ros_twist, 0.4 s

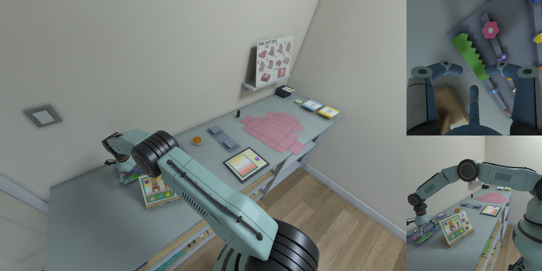R 630 223 47, 0 -1 -100, 50 -87 1, 45, tips 0 -31 133, 26 15 133, -26 15 133. Base. Camera 38 164 769, 60 -41 -68, -56 -83 0

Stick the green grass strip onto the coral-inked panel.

twist: {linear: {x: -0.002, y: -0.001, z: -0.061}, angular: {x: 0.01, y: 0.01, z: 0.04}}
gripper: {position: 0.046}
thumb: {thumb_x: 0.000, thumb_y: 0.000, thumb_z: 0.000}
index: {index_x: 0.000, index_y: 0.000, index_z: 0.000}
middle: {middle_x: 0.000, middle_y: 0.000, middle_z: 0.000}
cmd_vel: {linear: {x: 0.000, y: 0.000}, angular: {z: 0.000}}
